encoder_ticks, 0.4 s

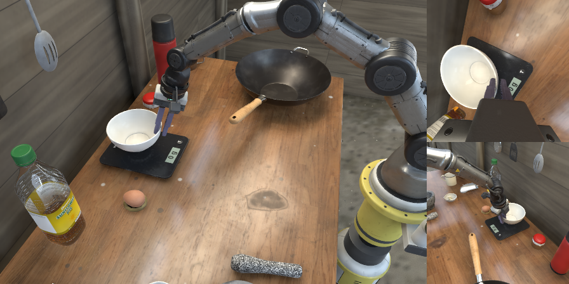R joints 7 41 17 68 13 37 56, 612 -42 85, 30 10 -95, -90 -30 -32, 11. Camera 272 574 707, 21 -69 -70, -96 -29 0
2126,2514,2247,2822,2191,2472,2685,11

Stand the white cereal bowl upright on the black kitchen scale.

2127,2522,2261,2829,2205,2441,2669,0
